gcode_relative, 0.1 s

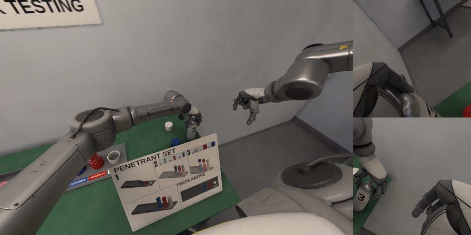R 394 -431 322, 0 0 -100, 99 -12 0, 48, tips 11 7 134, 16 95 136, 7 47 80, -11 43 71. L 576 -313 119, 0 0 -100, 1 100 0, 44, tips 14 -21 134, 25 -82 135, 7 -82 135, -11 -76 132. Base. Head -22 44. Camera 131 -35 684, 66 -27 -70, -37 -93 0

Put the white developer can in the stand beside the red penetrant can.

T1 G91 G1 X0.0 Y0.0 Z0.0 A0.0 B0.0 C0.0 S47.6
T2 G91 G1 X-0.5 Y1.2 Z9.0 A0.0 B0.0 C0.0 S29.4
T2 M100 (thumb) -0.9 0.6 1.0
